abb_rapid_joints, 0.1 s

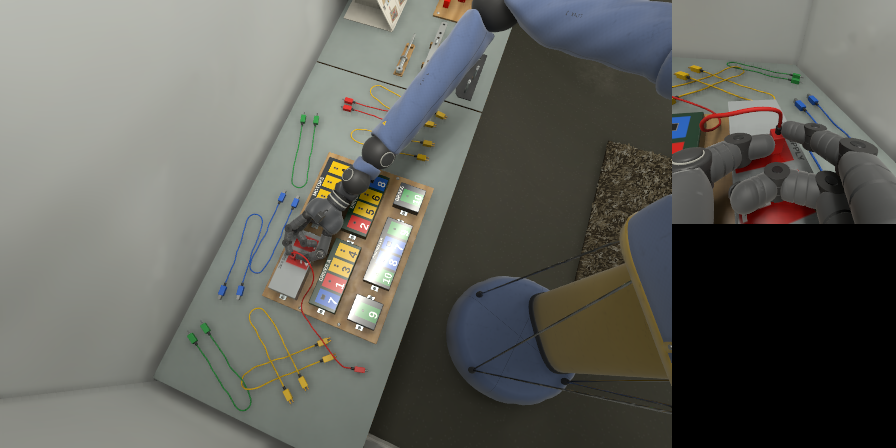R joints 39 60 -78 95 6 -2 144, 838 -305 930, 74 53 -42, 62 -77 12, 0, tips 0 -21 166, 15 6 173, -15 -26 118. Torso joints 939. Base. Camera 702 -1 2005, 1 -32 -95, -99 12 -5
MoveAbsJ [39.4,59.8,-78.2,95.2,6.0,-2.1,144.2], vmax, fine, tool0;
g_MoveTo 0.0;
Set_thumb [0.0,-21.2,166.3];
Set_index [15.2,6.0,173.3];
Set_middle [-15.2,-25.7,118.5];
Set_torso [939.1];
Set_base [0.0,0.0,0.0];

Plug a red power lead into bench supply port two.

MoveAbsJ [39.4,59.7,-78.2,95.1,6.0,-2.1,144.1], vmax, fine, tool0;
Set_thumb [0.0,-14.2,166.3];
Set_index [15.2,15.0,177.3];
Set_middle [-15.2,-25.0,118.2];
